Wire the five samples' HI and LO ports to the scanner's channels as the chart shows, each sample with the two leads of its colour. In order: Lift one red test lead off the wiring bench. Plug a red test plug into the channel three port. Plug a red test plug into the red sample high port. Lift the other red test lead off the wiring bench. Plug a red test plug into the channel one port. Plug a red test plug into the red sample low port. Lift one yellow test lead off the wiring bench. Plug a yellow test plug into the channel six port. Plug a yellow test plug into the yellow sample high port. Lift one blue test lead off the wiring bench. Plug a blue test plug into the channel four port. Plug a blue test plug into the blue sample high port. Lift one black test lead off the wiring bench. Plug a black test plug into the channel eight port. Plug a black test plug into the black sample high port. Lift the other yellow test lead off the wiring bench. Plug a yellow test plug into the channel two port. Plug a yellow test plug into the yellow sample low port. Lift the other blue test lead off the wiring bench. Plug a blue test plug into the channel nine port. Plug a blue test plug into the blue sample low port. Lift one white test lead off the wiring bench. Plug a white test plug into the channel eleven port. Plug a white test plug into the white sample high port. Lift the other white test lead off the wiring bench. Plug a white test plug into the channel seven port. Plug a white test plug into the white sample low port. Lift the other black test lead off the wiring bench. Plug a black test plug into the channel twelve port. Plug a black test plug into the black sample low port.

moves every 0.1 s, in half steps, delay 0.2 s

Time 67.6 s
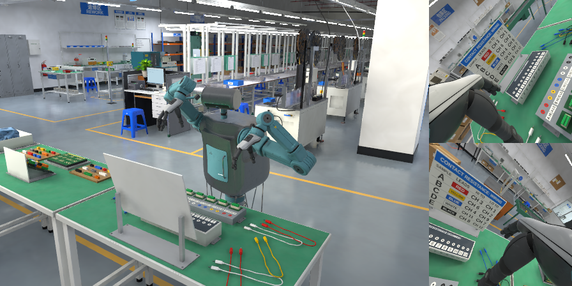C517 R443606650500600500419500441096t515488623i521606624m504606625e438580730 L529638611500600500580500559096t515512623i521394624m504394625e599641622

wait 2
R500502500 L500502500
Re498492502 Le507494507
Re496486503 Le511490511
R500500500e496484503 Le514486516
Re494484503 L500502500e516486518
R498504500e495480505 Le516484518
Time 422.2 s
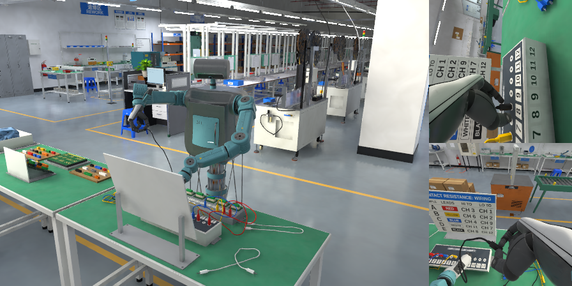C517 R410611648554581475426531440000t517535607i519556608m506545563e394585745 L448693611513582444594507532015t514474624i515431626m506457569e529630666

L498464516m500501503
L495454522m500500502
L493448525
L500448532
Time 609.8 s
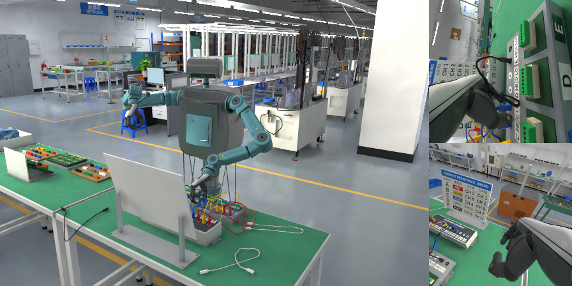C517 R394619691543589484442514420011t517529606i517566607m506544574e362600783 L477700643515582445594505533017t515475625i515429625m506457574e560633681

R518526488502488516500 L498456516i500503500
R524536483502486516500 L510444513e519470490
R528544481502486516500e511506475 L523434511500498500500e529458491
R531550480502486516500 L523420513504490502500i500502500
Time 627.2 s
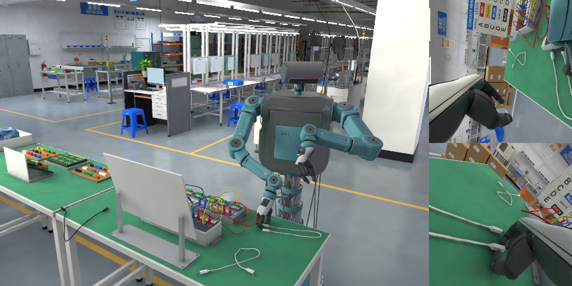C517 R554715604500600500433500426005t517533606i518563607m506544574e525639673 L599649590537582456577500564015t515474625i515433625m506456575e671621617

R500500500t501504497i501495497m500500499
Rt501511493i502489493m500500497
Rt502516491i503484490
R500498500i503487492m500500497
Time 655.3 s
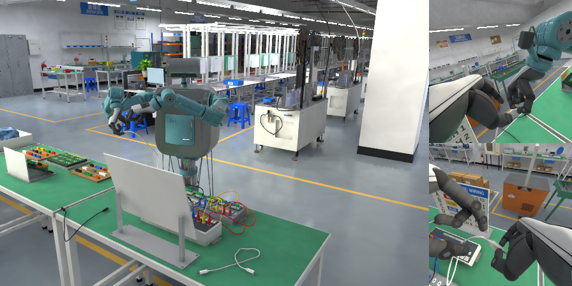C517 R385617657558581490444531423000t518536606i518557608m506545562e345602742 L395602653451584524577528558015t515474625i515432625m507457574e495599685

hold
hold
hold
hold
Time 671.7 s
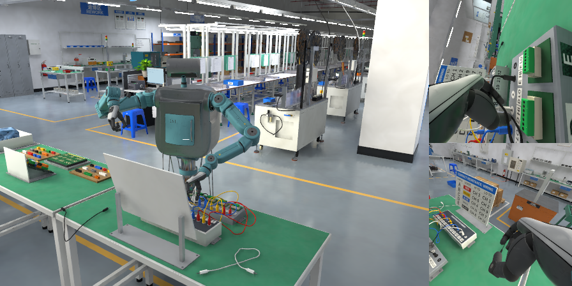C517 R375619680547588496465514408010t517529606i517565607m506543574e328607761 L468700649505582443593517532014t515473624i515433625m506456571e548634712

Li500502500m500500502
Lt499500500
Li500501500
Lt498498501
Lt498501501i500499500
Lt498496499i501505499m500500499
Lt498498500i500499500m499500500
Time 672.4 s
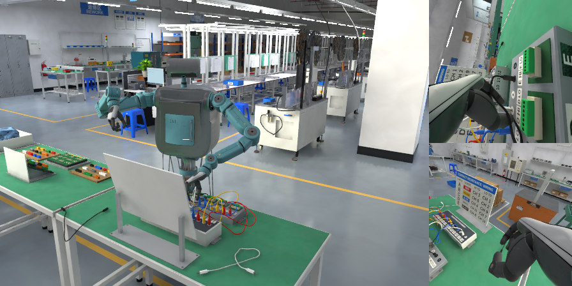C517 R375619680547588496465514408010t517529606i517565607m506543574e328607761 L468700649505582443593517532016t517476624i515433625m507457574e548634712

hold
Lm500500501
L502498500500500498500
L504492500498500496500
L502484502499500494500
L500478504501500490500
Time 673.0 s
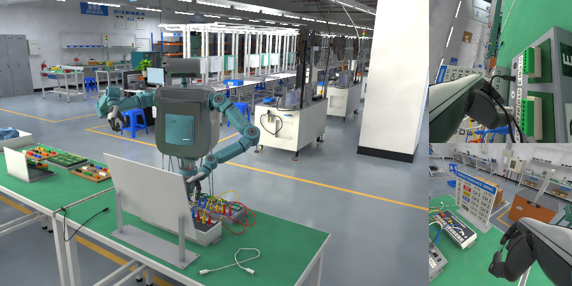C517 R375619680547588496465514408010t517529606i517565607m506543574e328607761 L469699649505582443593516532015t515474625i516433625m506457575e548633712

L496474503504500486500
L493474505504500484500
L492476503504498486500
L494482503503498488500
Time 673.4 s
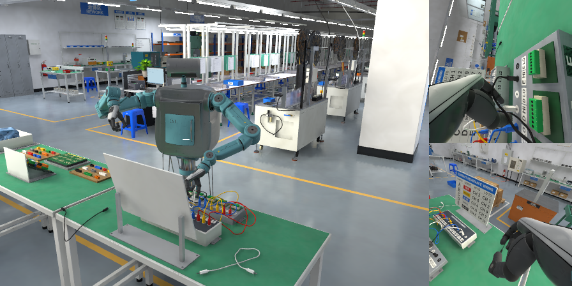C517 R375619680547588496465514408010t517529606i517565607m506543574e328607761 L469696650510582443594511532015t515474625i516432625m506457575e549630709

L496490502503500492500
hold
hold
hold
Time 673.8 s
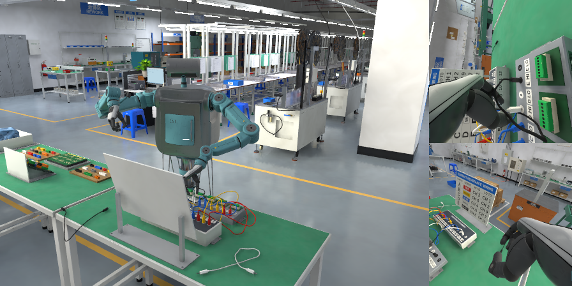C517 R375619680547588496465514408010t517529606i517565607m506543574e328607761 L468692650518582445594501533015t515474625i516432625m506457575e547628706

hold
L500504498500508498500
L502510496498514496500
L505514495498520496500
L505518495498524496500
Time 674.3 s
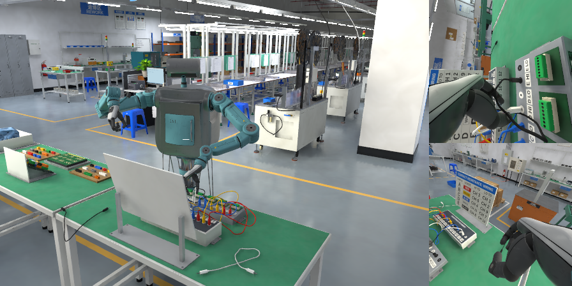C517 R375619680547588496465514408010t517529606i517565607m506543574e328607761 L468692650518582445595500531015t515474625i516432625m506457575e547627706

L505518493498526496500
L505518495498524496500
L502514496498520498500
L502512498500514498500
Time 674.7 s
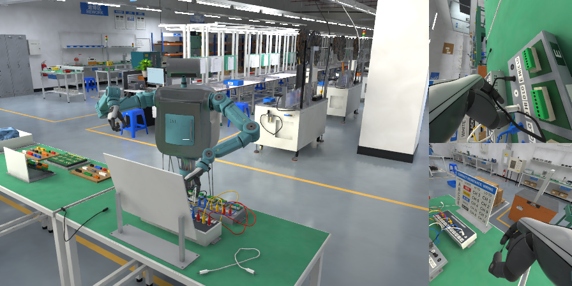C517 R375619680547588496465514408010t517529606i517565607m506543574e328607761 L468695649511581442599497515015t515474625i516432625m506457575e547625705

L500506498500508498500
hold
hold
hold
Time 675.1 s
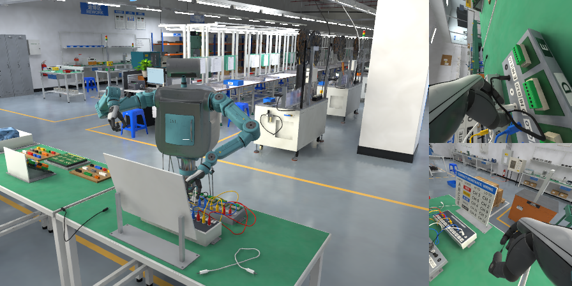C517 R375619680547588496465514408010t517529606i517565607m506543574e328607761 L469697648506580440600495504015t515474625i515432625m506457575e547623704

Lt500494500i500504500
hold
Lt500494500i500504500
Lt500494500i500504500
Lt500495500i500504500
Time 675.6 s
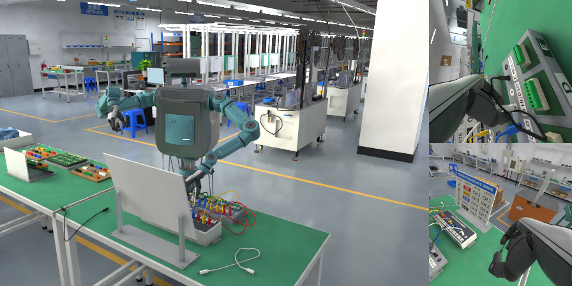C517 R375619680547588496465514408010t517529606i517565607m506543574e328607761 L468697648506580440600495504010t515470625i516435625m506457575e547623704

Lt500495500i500505500
Lt500499499i500505500
Li501505500
Lt501493498i501505498m500500499
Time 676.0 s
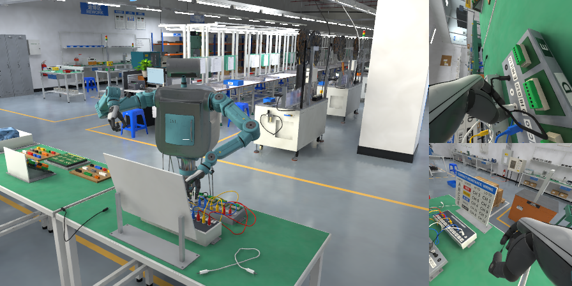C517 R375619680547588496465514408010t517529606i517565607m506543574e328607761 L468697648506580440600495504002t515465625i516440626m506457575e547623704

Lt501483495i502514495m500500497
Lt503474490i504522490
Lt503473489i505524489m500500497
Lm500500497
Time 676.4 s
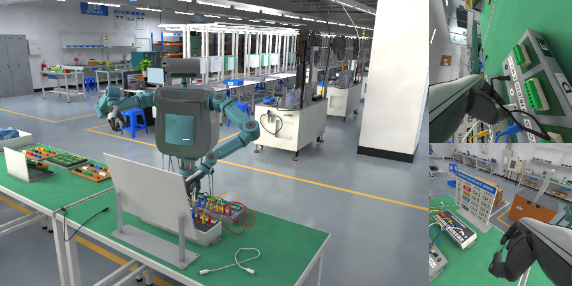C517 R375619680547588496465514408010t517529606i517565607m506543574e328607761 L468698648506580440600495504000t515463624i516442625m506456573e547623704

Lm500500497
Lt503474489m500500497
Lm500500497
hold
L500500500t504470486i506528486m500500497
L502500498503500506500t504467484i506531484m500500497
L504502498507500511500t505466483i507532483m500500497
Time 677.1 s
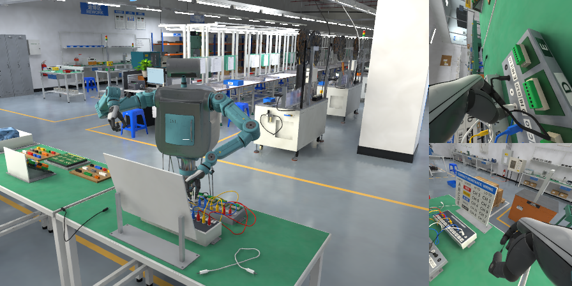C517 R375619680547588496465514408010t517529606i517565607m506543574e328607761 L469698648506580440600495504000t515462624i516442625m507456567e547623704

L506508499t505466483m500499497
L506514501
L506518501
L508522501
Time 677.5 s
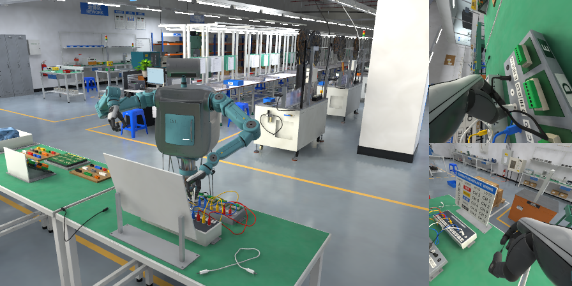C517 R375618681547588496465514408010t517529606i517565607m506543574e328607761 L469698648502582443600500504000t514462624i516442625m507456564e548622704

L510524501
L512528503
hold
hold
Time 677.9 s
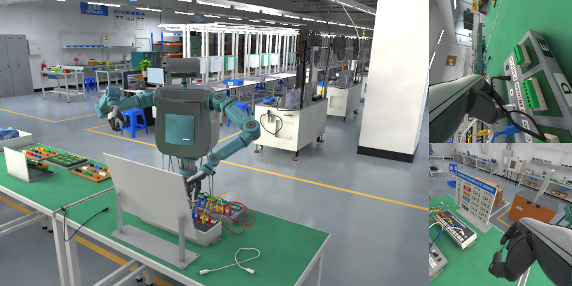C517 R375618681547588496465514408010t517529606i517565607m506543574e328607761 L469698648501581442600501503000t512461624i516442625m507455563e548623704

hold
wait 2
L514524500
L516528500
L518532500
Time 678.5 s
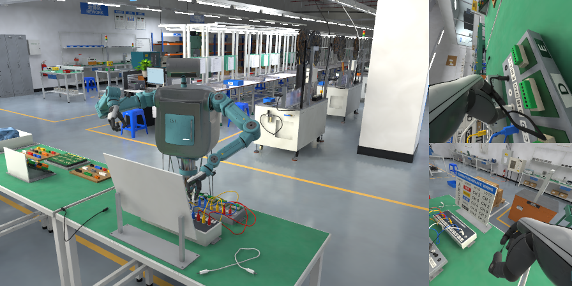C517 R375619681547588496465514408010t517529606i517565607m506543574e328607761 L469699648501581442600501503000t509461623i516442625m507455563e548624705

L518534500
hold
L514522500
L508512497
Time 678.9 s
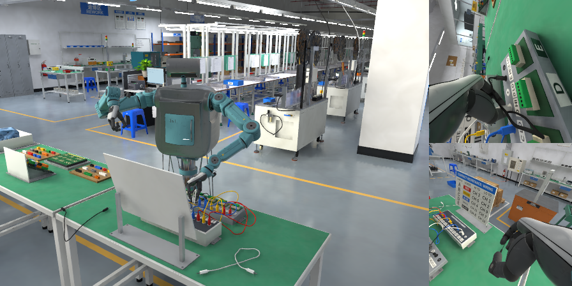C517 R375618681547588496465514408010t517529606i517565607m506543574e328607761 L470700649500581442600502503000t509461623i516442625m507455563e548625705

L502500496
L502498496
hold
hold
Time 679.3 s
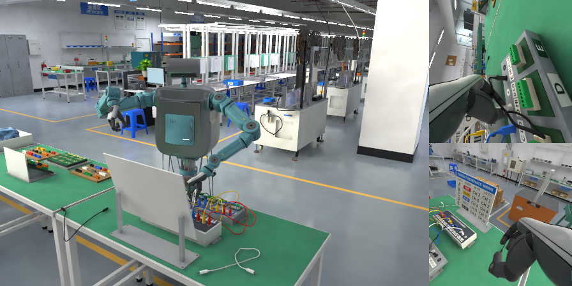C517 R375619681547588496465514408010t517529606i517565607m506543574e328607761 L470700649501582443600501503000t510461624i516442625m507455563e548624705

Lt508467484
Lt507477490i505523489m500500502
Lt505497498i501505497m500501505
Lt504511501i499492500m500503508
